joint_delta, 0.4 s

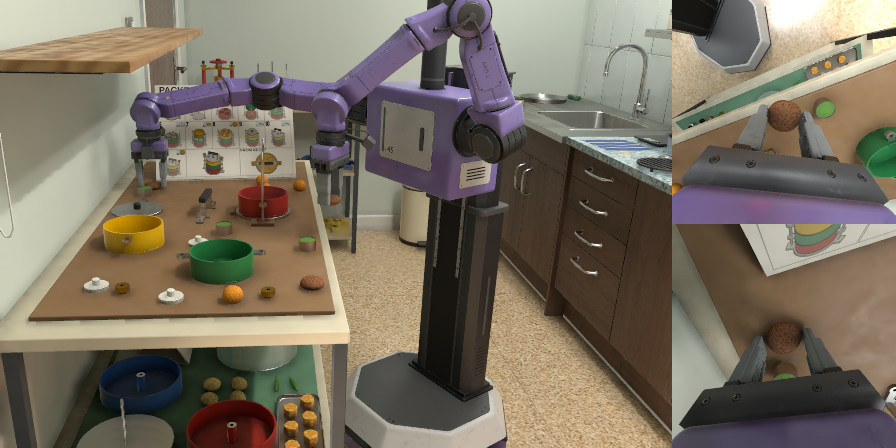R joints 103 47 53 40 88 96 78, 601 -541 30, 0 0 -100, -87 50 0, 53. L joints 161 -1 33 115 3 -57 -8, 399 55 112, 0 0 -100, 89 46 0, 45. Torso joints 657. Base. Camera 1208 1205 536, -55 -77 -33, -82 58 2

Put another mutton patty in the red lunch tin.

R492499502498504494501494 L500500500499500500500499 B500500500
